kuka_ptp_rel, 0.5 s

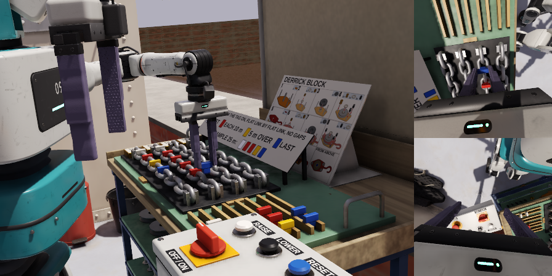R joints 143 58 -100 121 -47 105 -113, 289 -235 329, 0 0 -100, 0 100 0, 128. L joints 95 79 -92 121 -88 92 -19, 364 354 109, 0 0 -100, -88 -47 0, 33. Torso joints 378. Base. Camera 470 -797 454, -8 97 -24, 99 7 -8

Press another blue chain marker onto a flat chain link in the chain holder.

L: PTP_REL {A1 -3.24, A2 -0.07, A3 -1.57, A4 0.10, A5 -3.01, A6 -3.73, A7 0.17}
L: GRIP(0.3)
